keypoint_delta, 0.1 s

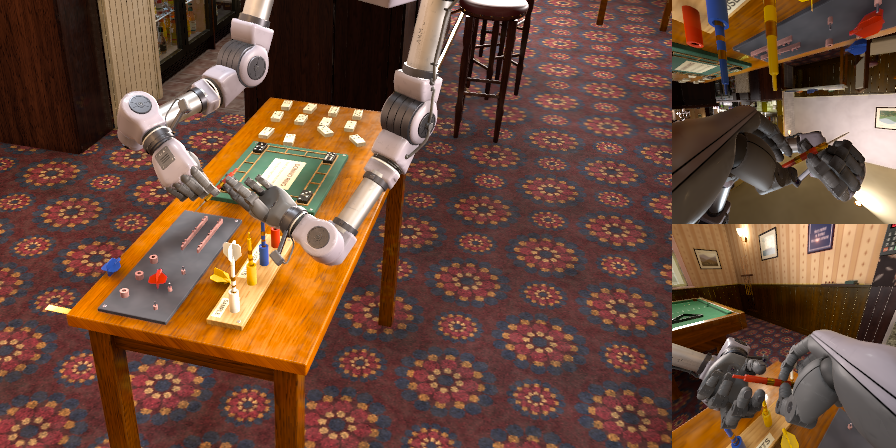R -219 735 1300, 64 77 6, 21 -10 -97, 0, tips 14 39 108, 21 53 110, 5 46 62, -12 43 55, -28 41 50. L -192 718 1322, -74 -67 9, 32 -46 -83, 16, tips 15 -31 125, 22 -62 125, 5 -62 125, -11 -40 66, -27 -37 59. Base. Camera 940, 1 52 85, 100 -2 0

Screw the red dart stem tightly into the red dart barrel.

R501501493499497510502497511t507520487i499480484m500500500r500500500l500500501 L493505504514490496512484487t500500500i500500500m500500501r500500500l500500500 B500500500
